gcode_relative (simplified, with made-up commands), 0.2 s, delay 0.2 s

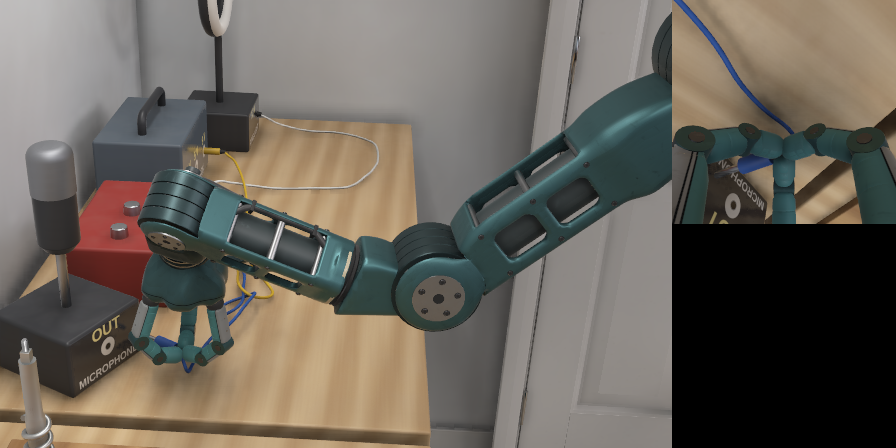R 606 12 29, 6 -3 -100, -15 99 -4, 1, tips 0 -9 136, 6 3 135, -9 5 137. Base. Camera 331 883 649, 11 -89 -44, -99 -13 3

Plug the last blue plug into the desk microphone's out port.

G91 G1 X4.4 Y11.0 Z0.5 A0.0 B0.0 C0.2 S0.0
